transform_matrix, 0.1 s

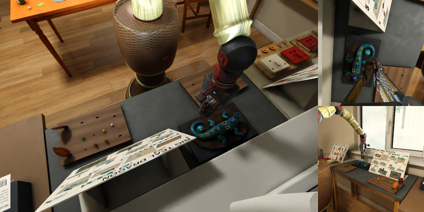R 653 -129 146, -1 -1 -100, -100 -7 1, 9. Camera 806 -441 694, -43 27 -86, 56 83 -2
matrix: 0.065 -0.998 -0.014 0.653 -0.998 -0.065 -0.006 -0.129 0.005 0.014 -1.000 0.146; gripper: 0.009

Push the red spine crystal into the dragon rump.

matrix: 0.074 -0.997 -0.004 0.705 -0.997 -0.074 -0.004 -0.104 0.004 0.004 -1.000 0.130; gripper: 0.000
